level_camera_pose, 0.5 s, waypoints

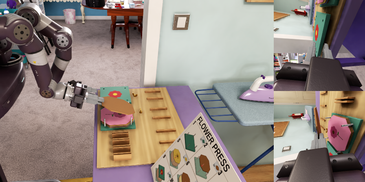R -135 598 843, 94 32 10, -29 93 -23, 3. L -203 698 1054, 97 22 13, -21 98 -2, 24. Base. Camera 739, 2 54 84, 100 -4 0
R466650461594532510471593477003 L449674514597522513479598498024 B500500500

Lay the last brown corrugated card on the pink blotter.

R465651469592537513463593495000 L449675514597522513478598497024
